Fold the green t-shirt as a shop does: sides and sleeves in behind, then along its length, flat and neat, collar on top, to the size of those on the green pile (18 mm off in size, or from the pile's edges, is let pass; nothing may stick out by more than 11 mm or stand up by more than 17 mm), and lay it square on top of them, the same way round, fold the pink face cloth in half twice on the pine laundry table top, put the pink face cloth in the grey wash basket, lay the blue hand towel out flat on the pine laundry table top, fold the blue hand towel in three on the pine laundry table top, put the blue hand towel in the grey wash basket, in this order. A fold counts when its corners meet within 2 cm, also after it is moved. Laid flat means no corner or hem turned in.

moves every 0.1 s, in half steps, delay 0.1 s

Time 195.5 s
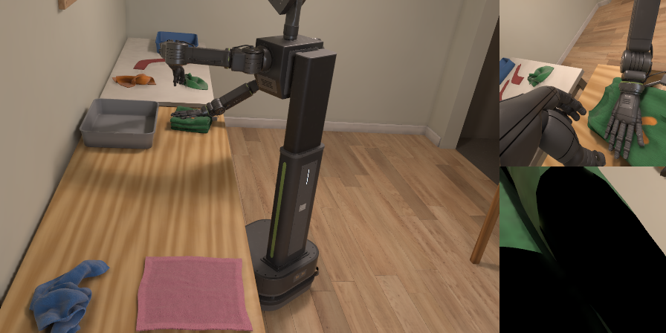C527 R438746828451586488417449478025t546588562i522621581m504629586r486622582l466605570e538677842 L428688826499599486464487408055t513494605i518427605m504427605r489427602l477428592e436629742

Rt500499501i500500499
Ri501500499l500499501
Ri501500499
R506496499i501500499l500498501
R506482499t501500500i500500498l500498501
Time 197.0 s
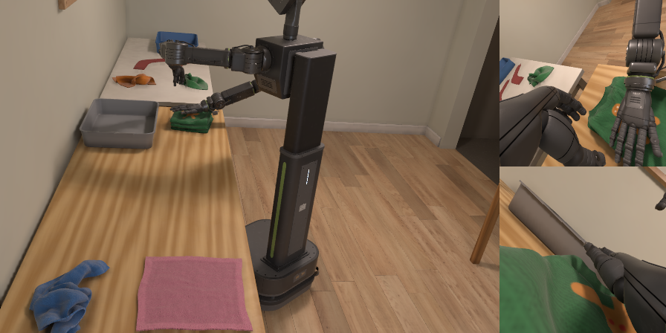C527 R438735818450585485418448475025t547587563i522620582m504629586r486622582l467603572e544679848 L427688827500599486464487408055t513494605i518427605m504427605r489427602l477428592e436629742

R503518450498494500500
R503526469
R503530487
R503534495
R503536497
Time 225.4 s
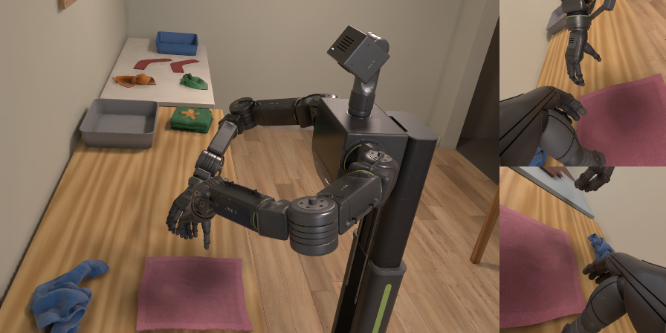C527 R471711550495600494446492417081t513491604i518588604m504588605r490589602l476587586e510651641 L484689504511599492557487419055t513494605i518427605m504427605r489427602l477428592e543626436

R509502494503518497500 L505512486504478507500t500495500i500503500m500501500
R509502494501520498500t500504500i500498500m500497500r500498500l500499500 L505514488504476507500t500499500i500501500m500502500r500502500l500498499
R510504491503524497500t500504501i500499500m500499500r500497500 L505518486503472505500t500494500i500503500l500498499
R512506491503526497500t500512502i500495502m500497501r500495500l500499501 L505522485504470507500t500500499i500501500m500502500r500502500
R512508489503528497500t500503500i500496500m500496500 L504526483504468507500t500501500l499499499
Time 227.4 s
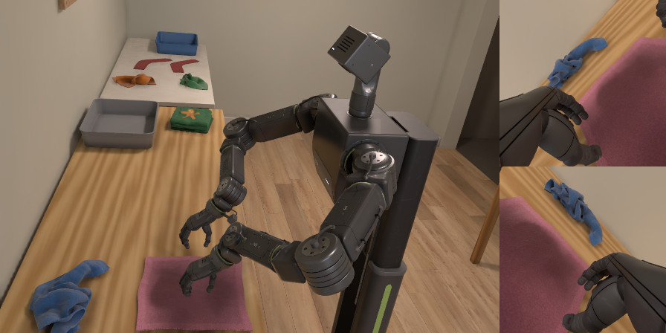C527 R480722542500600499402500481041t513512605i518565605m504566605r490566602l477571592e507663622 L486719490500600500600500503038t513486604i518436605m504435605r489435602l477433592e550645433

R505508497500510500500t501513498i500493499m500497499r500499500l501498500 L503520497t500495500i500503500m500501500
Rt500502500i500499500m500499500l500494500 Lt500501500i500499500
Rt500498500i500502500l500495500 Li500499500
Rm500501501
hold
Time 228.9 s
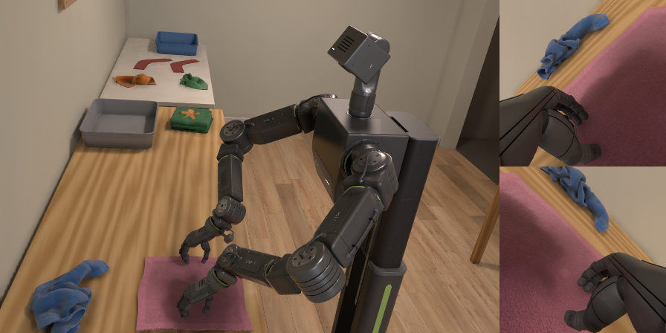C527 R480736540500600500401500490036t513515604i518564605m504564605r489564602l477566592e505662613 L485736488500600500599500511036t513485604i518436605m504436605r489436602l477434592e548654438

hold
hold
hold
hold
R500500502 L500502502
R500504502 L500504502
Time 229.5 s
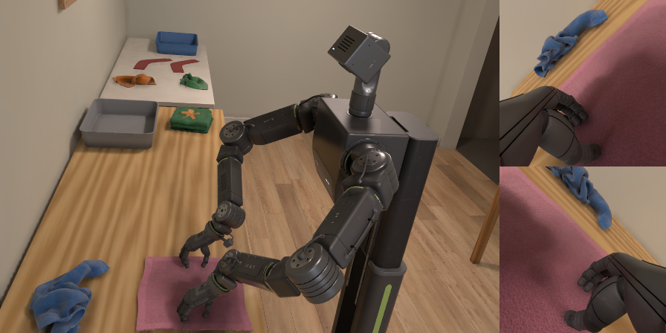C527 R480739540500600500401500490036t513515604i518564605m504564605r489564602l477566592e504661611 L485739488500600500599500511036t513485604i518436605m504436605r489436602l477434592e547655438

R500506502 L502506501
R502506501 L502508501
R502506501m499500499
Rm499500500 L502506501
R500506502m499500500
Ri500500501 Lm499499501
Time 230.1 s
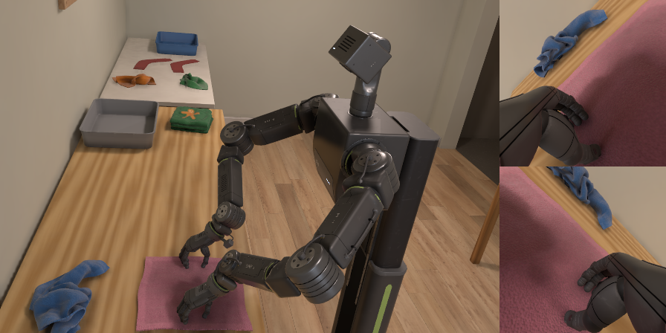C527 R480739540500600500401500490036t513515604i517564605m503563605r489564602l477566592e505662611 L485739488500600500599500511036t512485604i517437605m504437605r489436602l477434592e547656439

hold
Rt500500501
Lt500501500
Rm500501501
Lt501501500m500499501
Rt500502500i501499500m500499501r500498500l500498500 Lt501498500i501502500m500501500r500502500l500502500
Lt501492499i500504499m500502499r500506500l500506500
Ri501498499m500498500 Lt502483497i500508499m500504499
Rt500503499 L502504501t502478495i500511498m500506499l500504500
R503504503t500504499i500497500m500497500r500498500l500498500 L502504501t502482495i500510498m500506499r500503500l500503500
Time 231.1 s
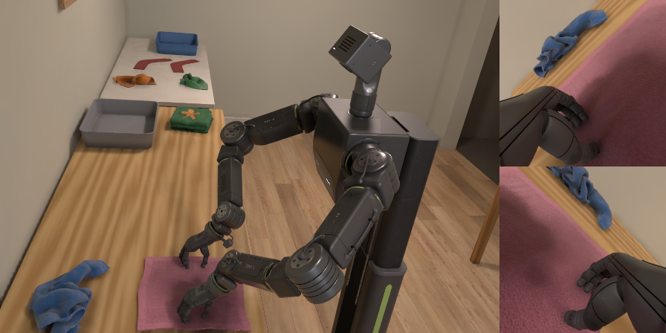C527 R479739540500600500401500490035t513515605i518562605m503563605r489562602l477564592e505662611 L485739488500600500599500511028t513479604i517439605m503439604r489440602l477439592e547656439

Rt501510498i500496500m500498500r500494500l500494500 L502504501t501490497i500508498m500505499r500504500l500505500
Rt501518496i499492499m500496499 L502504501t500501501i500503500m500503501r500505500l500505500
R502506501t502522494i499489498m500495499l500495500 L504504501t499505503i500501501r500504500l500504500
Rt501515496m500495499r500497500l500497500 L504506501t499506503i500500501m500500501r500504500l501503500
Rt500503500i500496499r500496500l500496500 Lt499506502m500500501r500503500l501503500
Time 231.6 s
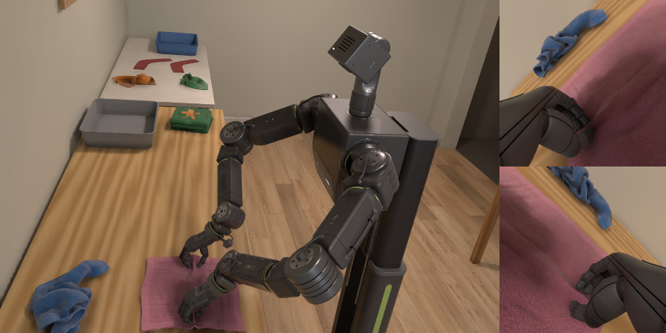C527 R479740540500600500401500490013t514531601i517555604m503558604r489557602l477558592e505662611 L485740488500600500599500511007t514466601i517447604m503446604r489446602l476445592e547656439

Rt499495502i500499500r500496500l500496500 Lr500503500l500503500
Rt499493503i501500501m500499501r500496500l500496500 L504506501t499505501i500499501
Rt499493502i500501501m500500501
R505506503t499494502 Lt500504501
Rr500499500l501499500 L504506499t500504501i500498501
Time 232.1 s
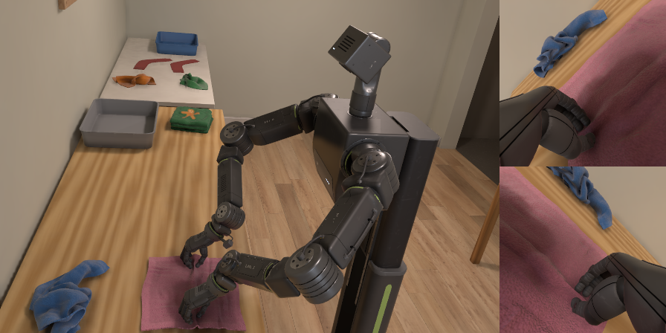C527 R479740540500600500401500490010t513531602i517552604m503555604r489551602l476553592e505662611 L485739488499600500599501511012t513471603i517448604m503446604r490450602l477448592e547656439

Rt500496502i500502501r500501500l500501500 Lt500504502m500499501r500498500l500498500
R502506501t500494502i501504501m500502501r500505500l500505500 Lt500506502i500496501m500497501r500494500l500494500
Rt500492502i501505501m500503501r500507500l500508500 Lt500507501i500495501m500496501r500492500l500492500
R502506501t500492501i500506501r500506500 Li501494501m500496501r500493500
Rt500491501i500506501m500503501 L502506500t499508501i501494501m500496501
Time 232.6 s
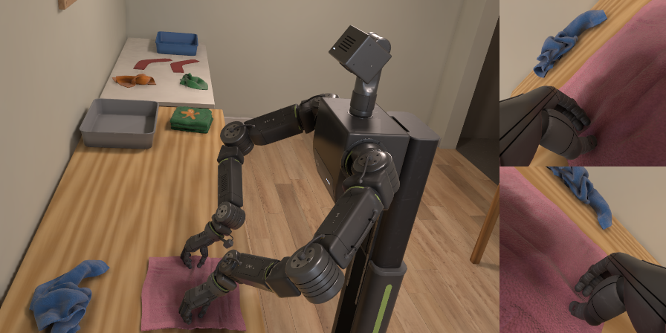C527 R479739540500600500401500490016t513527604i518554605m503556604r489556602l477558592e505662611 L485739488500600500599500510017t513475604i517446605m503445605r489444602l476442592e547656439

Rt500491501i500506501m500503501 Lt499507501i501494501m500496501
Rm500503501r500501500 Lt499507501i500494501m500496501
R500504502t500495501i500503501m500502502r500499500l500498500 Lt500504500i500496500m500498501r500502500l500501500
Rt500499500i500502500m500502501r500497500
R502506501t500507499i500497499m500499500r500494500l500494500 Lt500499500i500499500l501503500
Rt501513497i500494498m500498499 Lt501491499i500504500m500501500r500505500l501505500
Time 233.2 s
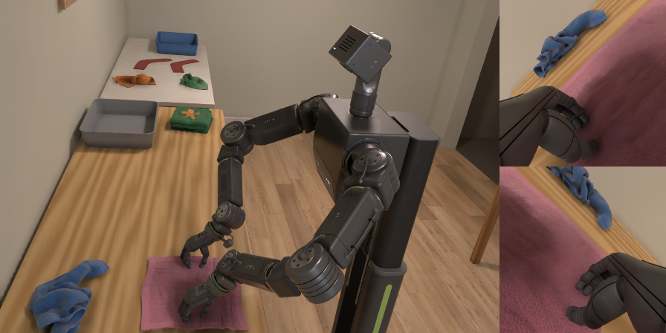C527 R479739540500600500401500490024t513521604i517557605m503557605r489557602l477559592e505662611 L485739488500600500599500511024t513480604i518443605m503443605r489443602l476441592e547656439

Rt501517495i500491498m500497499 Lt502482496i500509498m500503499
Rt501513496m500497499 Lt502478493i500511497m500505499
Rt501509497i500495499m500497499r500498500l500498500 Lt502483494i500510498m500505499r500503500l500502500
Rt501507498i500495499m500497500 Lm500503500r500503500l500502500
R503504503t500506498r500498500l500498500 Lt500495498i499505499l500503500
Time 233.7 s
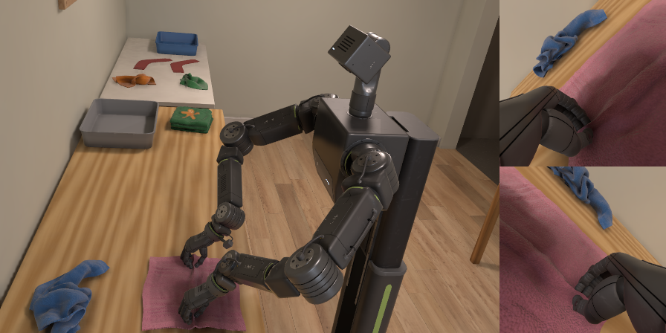C527 R479740540500600500401500490005t514535601i517551604m504554603r489552602l477554592e505662611 L485740488500600500599500510004t514464601i518449604m503447603r490448602l477446592e547656439

Rt500503499i500497499l500498500 L504506501t500498500i499504500r500503500l500503500
R503506503t500500501i500498500r500498500 Lt499500501i500503500m500500501
Rt499497501i500499500m500500501l500498500 Lt500502501i500501500r500502500l500502500
Rt499498501 Lt500502501i500501500
Rt499500500i500498500m500499500r500499500 Lt499503501i500501500r500499500l500499500
Rt500503500i500497500m500498500 Lt499505502i500499501m500500501r500497500l500496500
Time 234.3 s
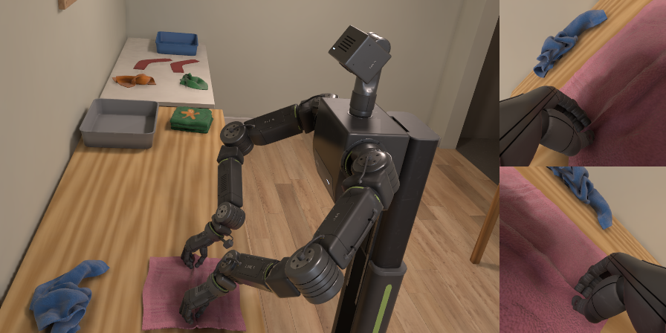C527 R479740540500600500401500490005t514534602i518550604m504552604r489549602l476550592e505662611 L485739488499600500599501511005t513467603i517450604m504449604r490452602l477451592e547656439

Rt501510496i500493498m500497499 Lt500499500i500501500m500499501r500501500l500501500
Rt501513494i499491497m500495499r500499500 Lt500492498i500504499m500501500
Rt501512495l500499500 Lt501489496i500505498m500502499
Rt501512495r500499500 Lt501489496i500506498m500503499
Rt501513494i500491497m500496499 Lt502485493i500509497m500504499r500501500l500501500
Rt501514494m500495499r500499500l501499500 Lt502484493
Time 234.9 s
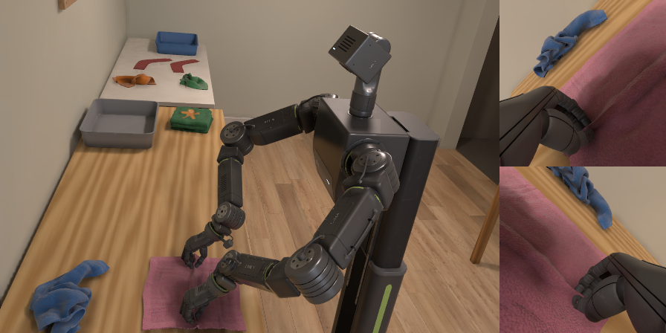C527 R479740540500600500401500490002t514535602i517549604m503551604r489547602l476549592e505662611 L485740488499600500599500511002t514465602i518450604m504451604r490453602l477452592e547656439

Ri500490497 Li499510497
hold
R502506501r500499500l500499500 Lm500504499r500501500
Rt501515493m500495498 Lt502484493l500501500
Ri500490496l500499500
L504506499i500511497r500501500
hold
Li500511496
Lt502483492i499511496m500504499r500501500l500501500
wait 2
R504492501e493488497 L504494499
R504480501e484468494 L504482499
R502468501e479456491 L502470500500502498500
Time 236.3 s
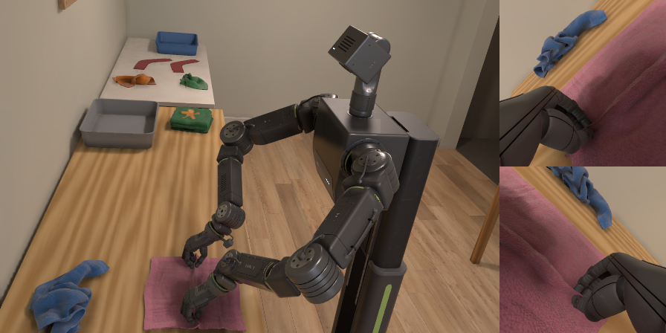C527 R480739540500600500401500490001t514535602i518549604m503549604r490545602l477547592e504661611 L485739488500600500599500511001t513465603i517451605m503452604r489455602l477454592e547656439

R502460501e477446491 L502462501i500512496m501504498
R503458503e479444491 L503458503
R503456503e481444490 L502456501
R500454502e486452493 L500452502t501482492
R500450500e490460500 L500450502
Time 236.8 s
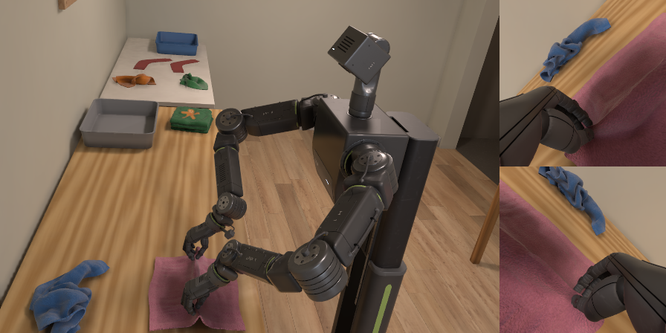C527 R480730540500600500401500490001t515535602i518549605m503549604r490545602l477547592e500650609 L485730488500600500600500510001t514465603i519451605m504452604r489455602l477454592e548652436

R502446501e490454500 L500448502
R502444501e488442495 L502444501r500501500l500501500
R501442504e490438500 L502440501m500505498
R500438502e492438494 L502436501
R502430501e495432495 L503432503
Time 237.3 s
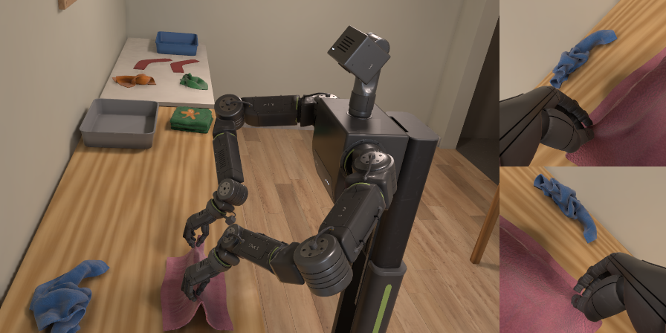C527 R480718540500600500401500490001t515535602i518549605m503548604r490545602l477547592e497638609 L485718488500600500600500510001t514465603i519451605m504452604r489456602l477455592e550646434

R503428503e497432503 L501428504e501478498
R504432507e500442510 L502432508e503474493
R504444516e503446512 L506444515e497480497
R506458535l500499500e506444523 L510458535e483488506
R509470555500498500500e510454543 L515470554500498500500e466496520
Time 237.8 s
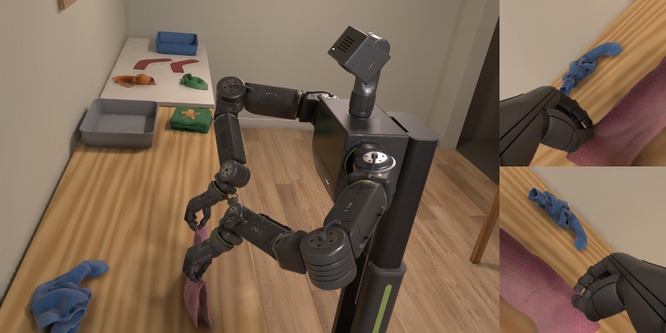C527 R480703542500600500401500490001t515535602i518549605m503548604r490545602l477547592e497624610 L485704490500600500600500510001t514465603i519451605m504452604r489456602l477455592e551640432

R515480572e513468565 L518480574
R515488581500498500500 L519486582500496500500
R517494580 L519492582500498500500e440502543
R516496574e522504575 L520498575e441496545
R516498566e523508571 L518498568e441486547
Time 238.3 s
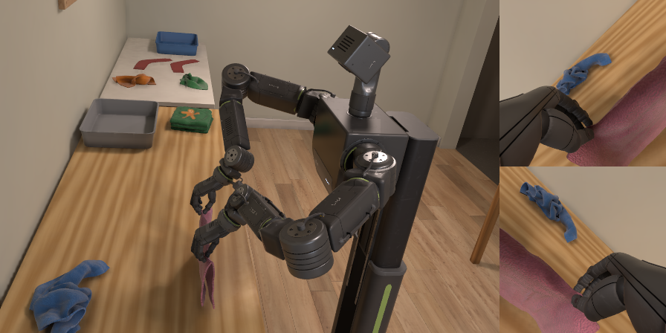C527 R483700558500600500401500489001t515535602i518549605m503548604r490545602l477546592e500617624 L489700506500600500599500512001t514465603i519451605m504452604r489456602l477455592e541640438

R517500562 L519500563e446484548
R516500560 L516500560e448476547
R516500558 L515500556e450476551
R515500554 L514500552e455476552
R514502550 L514500550e457474553
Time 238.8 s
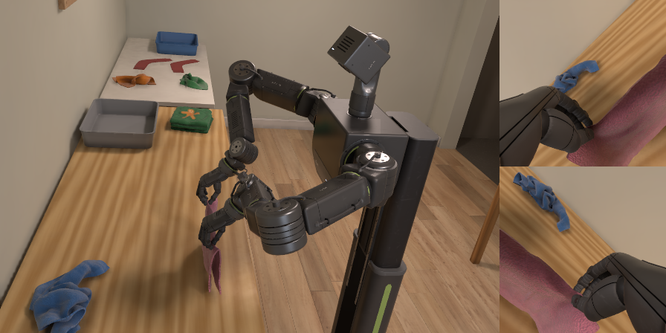C527 R486700571500600500401500489000t515535602i518549605m503548604r490545602l477546592e506618639 L492700520500600500599500511001t514465603i519451605m504452604r489456602l477455592e529636449

R513500546e531512552 L513500546e459472553
R513502544e536524555 L513502544e465472553
R512502542e538530555 L512500540e466474549
R512502540e539530550 L511500538e471478550
R513502536e538524547 L513502536e474480545
